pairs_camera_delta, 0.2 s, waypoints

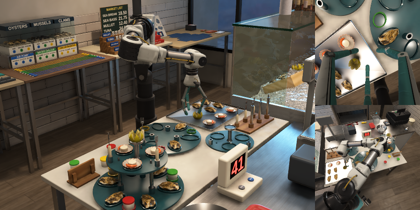R 181 32 1975, 2 94 35, -97 -7 24, 66, tips 0 -39 200, 34 20 200, -34 20 200. Base. Camera 820, -2 -93 -36

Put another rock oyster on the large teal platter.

position x=+47 y=-26 z=+65 rotation rx=+1.2 ry=+23.4 rz=+8.9 thumb thumb_x=+0 thumb_y=+0 thumb_z=+0 index index_x=+0 index_y=+0 index_z=+0 middle middle_x=-1 middle_y=+1 middle_z=+0 | base forward=+0 left=+0 turn_left=+0.0
